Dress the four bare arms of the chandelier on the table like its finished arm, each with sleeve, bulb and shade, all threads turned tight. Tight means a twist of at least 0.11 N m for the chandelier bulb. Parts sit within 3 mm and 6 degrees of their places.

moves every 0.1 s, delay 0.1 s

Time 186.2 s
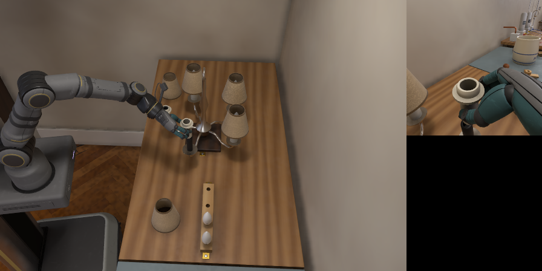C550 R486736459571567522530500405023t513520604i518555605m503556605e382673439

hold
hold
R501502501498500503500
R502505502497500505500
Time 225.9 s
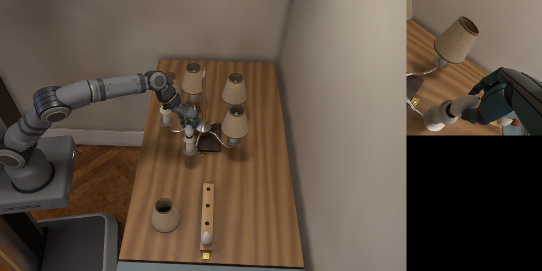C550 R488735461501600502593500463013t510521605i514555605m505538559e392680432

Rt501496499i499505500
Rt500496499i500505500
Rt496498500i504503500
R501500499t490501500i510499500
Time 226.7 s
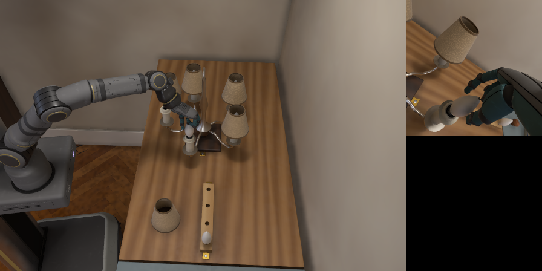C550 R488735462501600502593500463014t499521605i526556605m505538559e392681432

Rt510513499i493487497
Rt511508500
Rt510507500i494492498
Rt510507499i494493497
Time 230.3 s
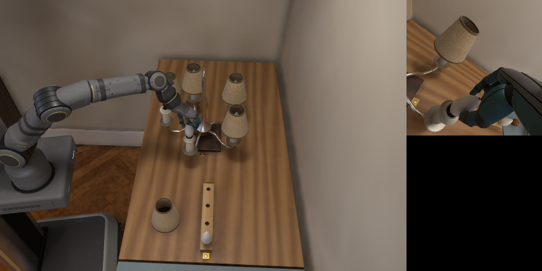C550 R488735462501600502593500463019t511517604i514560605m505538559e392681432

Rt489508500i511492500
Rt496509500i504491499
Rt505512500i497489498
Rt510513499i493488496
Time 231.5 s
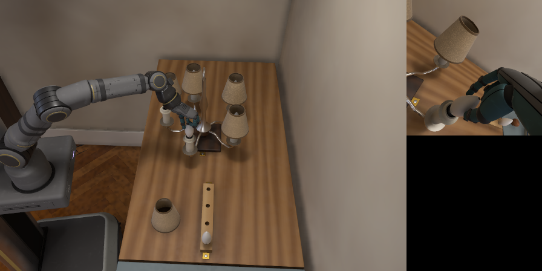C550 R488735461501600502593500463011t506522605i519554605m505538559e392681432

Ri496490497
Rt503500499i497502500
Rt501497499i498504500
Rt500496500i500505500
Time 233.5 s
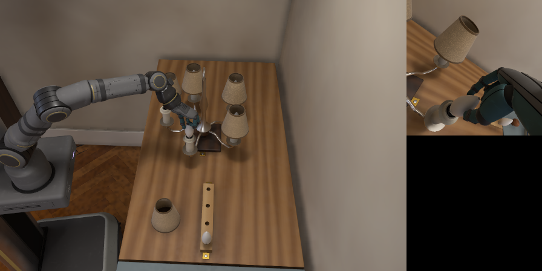C550 R488735461501600502593500463012t506522605i517554605m505538559e392681432

hold
R500500500t503498500i498503500
Rt501496500i499506500
Rt499496500i502505500
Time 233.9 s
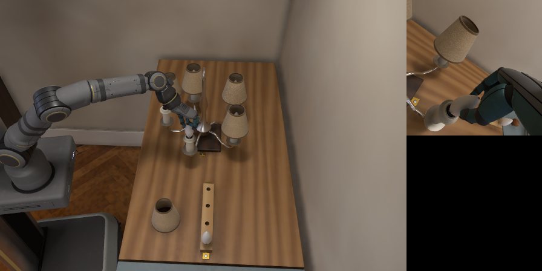C550 R488735461501600502593500463013t511521605i513555605m505538559e392680432

Rt494499500i507503500
Rt488503500i512498500
Rt486507500i514494500
Rt490508500i510492500
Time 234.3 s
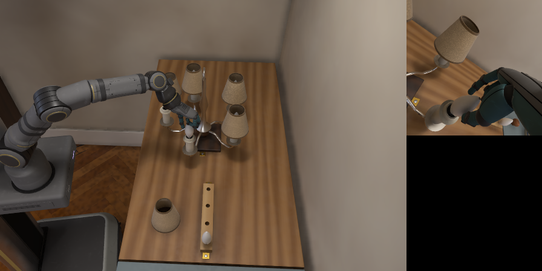C550 R488735462501600502593500463017t504519605i521559605m505538559e392681432

Rt498510499i502491499
Rt506512499i495489498
Rt510513499i493488497
Rt510507500i494491498
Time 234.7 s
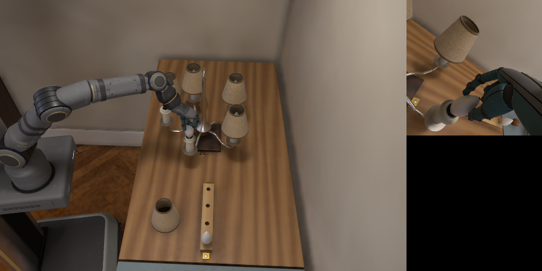C550 R488735462501600502593500463004t498528605i526550605m505538559e392681432

Rt511507500i495492497
Rt511507499i494492497
Rt511507498i494492496
Rt512508497i494492496
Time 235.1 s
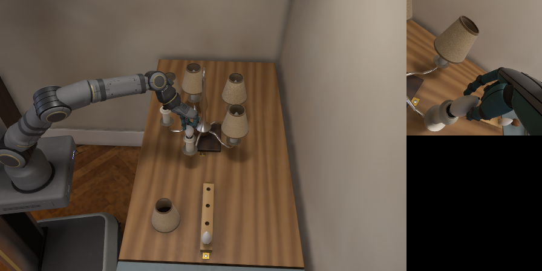C550 R488735461501600502593500463006t501526605i523551605m505538559e392681432

Rt512509497i494492496
Rt512511497i494491496
Ri495490497
Rt509513497
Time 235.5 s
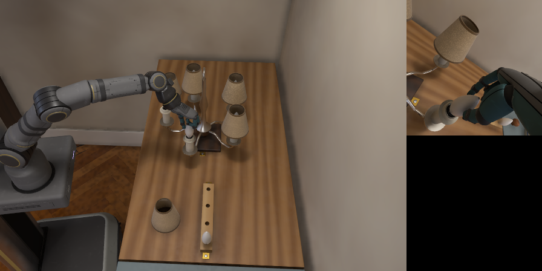C550 R488735461501600502593500463012t508522605i516555605m505538559e392681432

Rt503499500i497502500
Rt502496500i498505500
Ri499505500
Rt497498500i504503500
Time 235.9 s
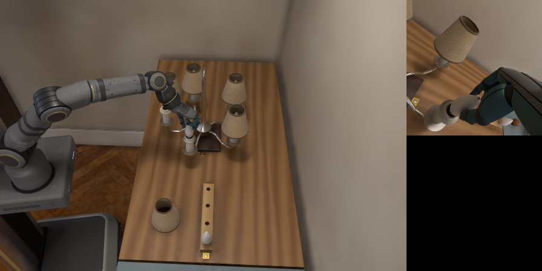C550 R488735462501600502593500463016t511519605i513558605m505538559e392681432

Rt490501500i510499500
R500500499t486505500i514495500
Rt487507499i512493500
Rt495509499i506492499
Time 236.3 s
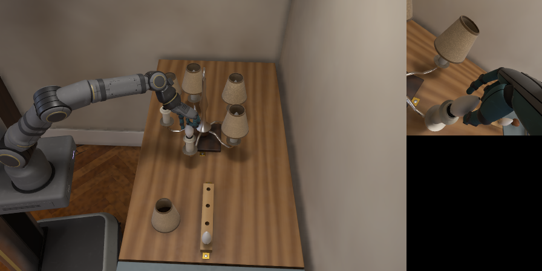C550 R488735462501600502593500463015t500520605i524557605m505538559e392681432

Rt503511499i498490498
Rt509513499i493488497
Rt511508500
hold
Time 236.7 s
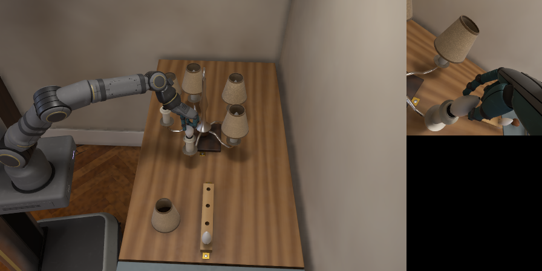C550 R488735462501600502593500463003t499528604i525550605m505538559e392681432

Rt511506499i495492497
Ri494492497
Rt511508498i493492496
Rt511509497i493492496
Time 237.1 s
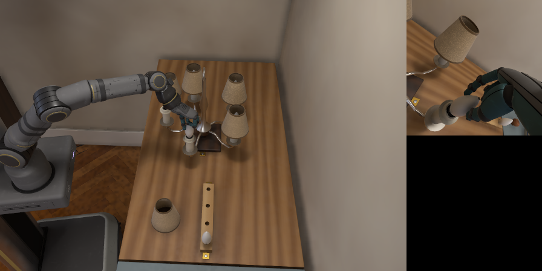C550 R488735461501600502593500463007t502525605i523552605m505538559e392681432

Rt512510497i494491496
Rt511511497i495490497
R500500500t510512497
Rt504500500i496502500
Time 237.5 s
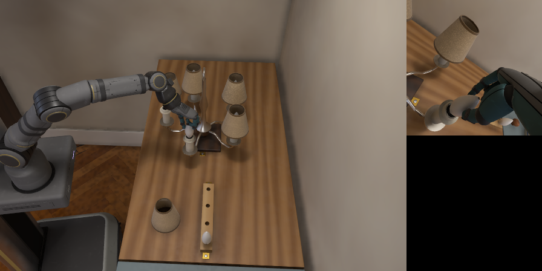C550 R488735461501600502593500463012t509522605i515555605m505538559e392681432

Rt502498500i498504500
Rt501496499i499506499
Rt499497499i502504499
Rt493499500i508501500
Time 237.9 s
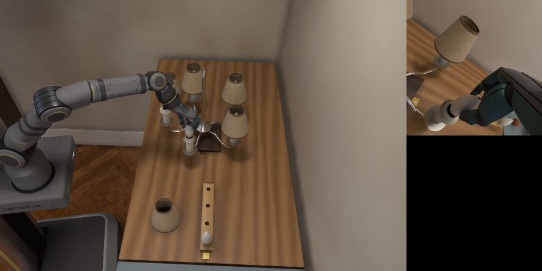C550 R488736462501600502593500463017t511519605i512559605m505538559e392681432

Rt487503500i513496500
Rt486507500i514493500
Rt491509500i508492500
Rt500510500i501491499
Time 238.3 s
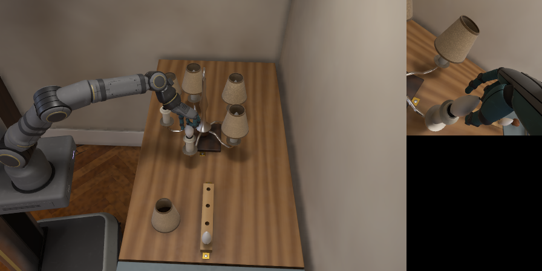C550 R488736462501600502593500463013t498521605i526556605m505538559e392681432

Rt507513500i494488498
Rt510513499i493488497
Rt510507500i494492498
Rt511507499
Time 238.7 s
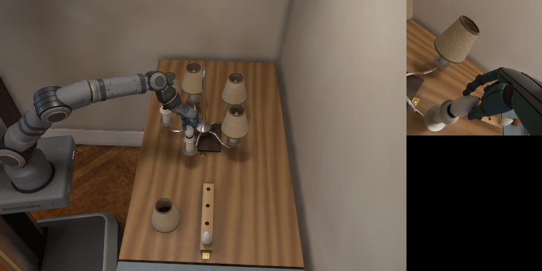C550 R488735462501600502593500463003t499528605i525550605m505538559e392681432

Ri494493497
Rt511508498i494492496
Rt512509498i494492496
Rt512510497i494492496
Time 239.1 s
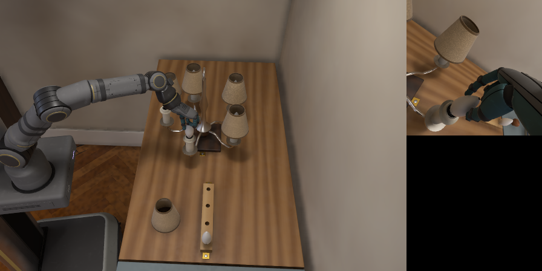C550 R488735462501600502593500463008t502524605i521552605m505538559e392681432

Rt512511496i495491496
Ri495490496
R500500499t511512497i497490497
Rt507498500i497503500
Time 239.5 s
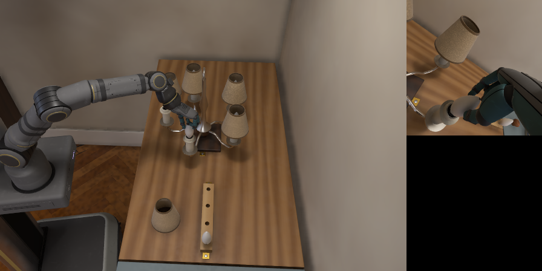C550 R488736462501600502593500463012t506522604i515554605m505538559e392681432

Rt506495500i498506500
Rt504495500i500506500
Rt497498500i505503500
Rt489502500i511498500
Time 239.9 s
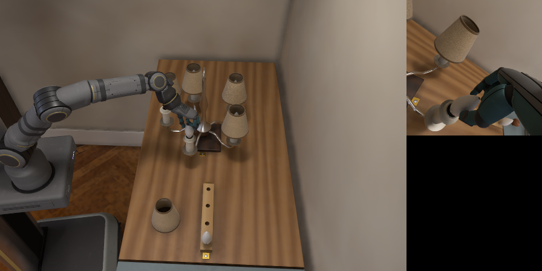C550 R488736461501600502593500463019t511518604i513560605m505538559e392681432

Rt486506500i514494500
Rt489508500i511492500
Rt496509500i504492499
Rt504512500i496489498
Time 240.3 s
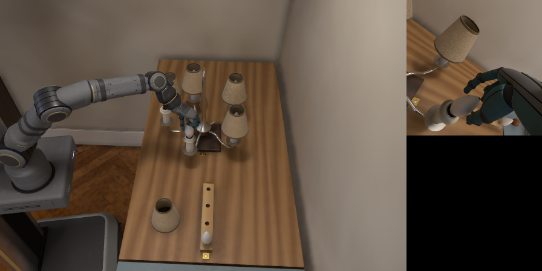C550 R488736462501600502593500463011t497523605i528554605m505538559e392681432

Rt509513499i492488497
Rt511508500i494491498
hold
Rt511507499i495493497
Rt511507498i494493496
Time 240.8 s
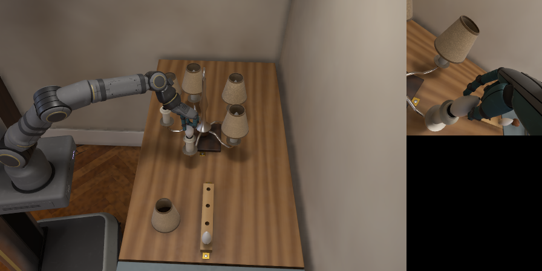C550 R488736462501600502593500463004t499527605i525550605m505538559e392681432

Rt512507498i493493496
Rt514507498i494493497
Rt515508498i494492497
Rt515509498i495492497
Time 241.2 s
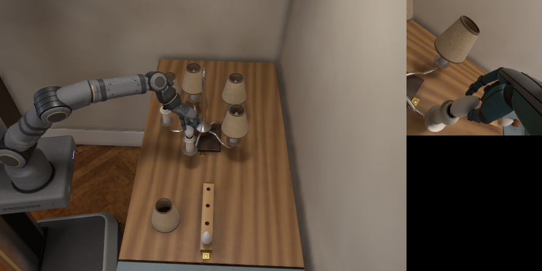C550 R488736462501600502593500463006t500526604i521552604m505538559e392681432

hold
Rt511509498i497492497
Rt509503499i498498499
Rt508495500i498505500
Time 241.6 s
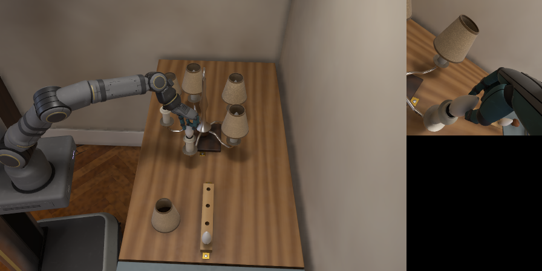C550 R488736461501600502593500463009t504524604i515554604m505538559e392681432

Rt508493501i498507501
hold
hold
Ri500501500
